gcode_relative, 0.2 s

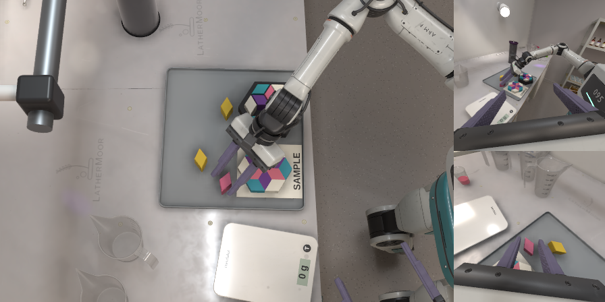R 602 -161 952, 50 35 -79, 58 -82 0, 46. L 345 96 1184, 23 -91 -36, -88 -35 33, 128. Camera 635 259 2414, -3 -32 -95, -100 8 0

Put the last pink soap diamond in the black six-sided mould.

T1 G91 G1 X0.0 Y0.0 Z0.0 A0.0 B0.0 C0.0 S22.6
